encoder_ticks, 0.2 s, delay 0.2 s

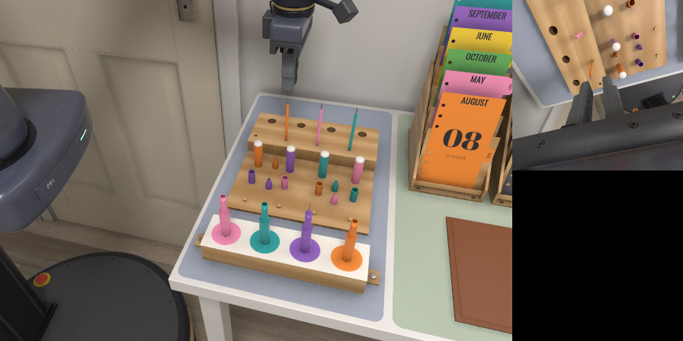R joints -21 44 78 0 58 31, 527 182 169, 0 -1 -100, -17 -99 1, 16. Torso joints 545. Base. Camera 535 -436 537, -8 72 -69, 100 10 -2
1805,2551,2932,2045,2712,2404,16,545,0,0,2048

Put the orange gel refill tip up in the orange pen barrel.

1789,2577,2930,2048,2688,2417,16,545,0,0,2048
